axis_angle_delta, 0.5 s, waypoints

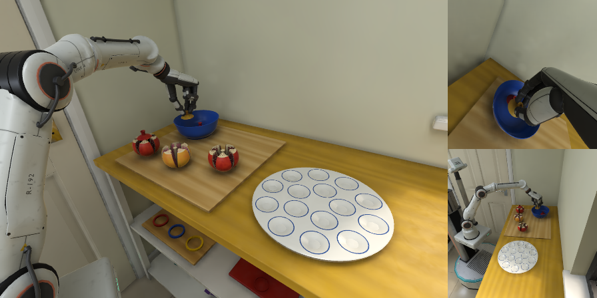R 602 545 133, 7 2 -100, 94 34 7, 8, tips 22 52 176, 34 81 177, 9 81 178, -15 60 80, -31 59 72. Base. Camera 282 -365 452, 41 77 -48, 86 -51 -9

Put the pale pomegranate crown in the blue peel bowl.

position: 0.5 0.6 -6.4; rotation: 0.71 -0.71 0.03 0.8; gripper: 0.0; thumb: 0.0 0.5 -0.2; index: 0.0 -0.2 -0.1; middle: 0.0 -0.3 -0.1; ring: 0.0 0.0 0.0; little: 0.1 0.0 0.0
base: 0.0 0.0 0.0
